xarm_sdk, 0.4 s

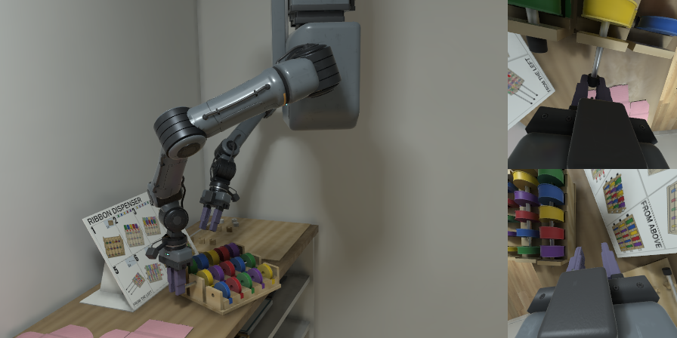R 340 -223 146, 28 41 -87, 82 -57 0, 34. L 409 103 72, 1 1 -100, -69 72 0, 19. Base. Camera 205 1434 677, -2 -98 -20, -100 2 -3
right.set_servo_cartesian([340.1, -222.8, 145.9, -179.9, -29.7, 55.1])
right.set_gripper_position(308)
left.set_servo_cartesian([408.7, 102.6, 72.1, 179.9, 0.7, -136.1])
left.set_gripper_position(171)
base.move(0.0, 0.0, 0.0)

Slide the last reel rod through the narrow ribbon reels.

right.set_servo_cartesian([348.1, -321.0, 134.8, -180.0, -29.7, 59.0])
left.set_servo_cartesian([392.8, 87.0, 73.0, 179.9, 0.5, -136.2])
left.set_gripper_position(0)
base.move(0.1, 0.0, 0.0)
